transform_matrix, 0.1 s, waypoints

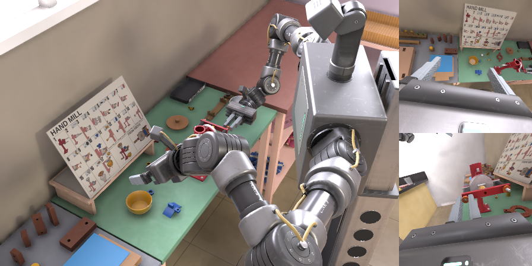R 339 -247 829, 43 90 0, 90 -43 0, 15. L 511 272 1116, 60 -45 -66, -60 -80 0, 110. Base. Camera 318 1047 1908, 8 -75 -65, -99 -10 0
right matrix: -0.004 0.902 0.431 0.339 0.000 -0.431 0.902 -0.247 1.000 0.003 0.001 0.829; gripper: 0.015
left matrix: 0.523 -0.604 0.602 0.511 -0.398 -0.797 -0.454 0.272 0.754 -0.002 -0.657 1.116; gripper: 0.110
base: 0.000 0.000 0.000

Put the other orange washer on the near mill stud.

right matrix: -0.001 0.903 0.429 0.340 0.002 -0.429 0.903 -0.248 1.000 0.001 -0.001 0.827; gripper: 0.007
left matrix: 0.523 -0.604 0.602 0.510 -0.398 -0.797 -0.454 0.272 0.754 -0.002 -0.657 1.116
base: 0.000 0.000 0.001
